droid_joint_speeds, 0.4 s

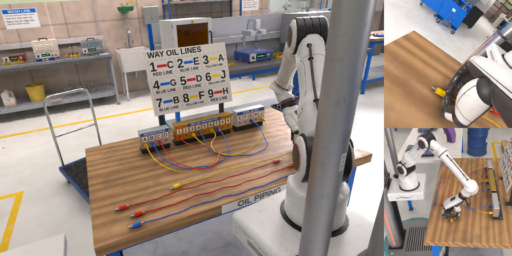R joints 35 36 95 -49 98 130, 394 -352 1, 0 -4 -100, -99 10 0, 0, tips 24 55 155, 26 77 158, 9 62 105, -14 57 94, -30 55 84. Torso joints 530. Base. Camera -306 532 590, 82 -41 -41, -47 -88 -6

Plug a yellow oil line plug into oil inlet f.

[0.00, -0.05, -0.01, -0.03, 0.07, -0.05, 1.00, 0.002, 0.011, -0.002, 0.002, -0.010, -0.001, 0.001, 0.000, -0.017, 0.000, 0.001, -0.015, 0.002, 0.002, -0.014, 0.000, 0.000, 0.000, 0.000]
